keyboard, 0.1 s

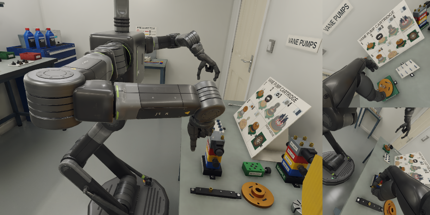R 116 358 507, 1 100 0, 20 0 98, 0, tips 15 37 124, 16 56 125, 7 45 63, -10 41 57, -22 41 51. L 263 282 1034, 1 100 0, -99 1 11, 72, tips 15 -3 125, 23 -90 126, 6 -91 126, -10 -40 66, -22 -39 59. Base. Camera 530, 2 41 91, 100 -4 0

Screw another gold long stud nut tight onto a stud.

R> d5 r9 w8 q10
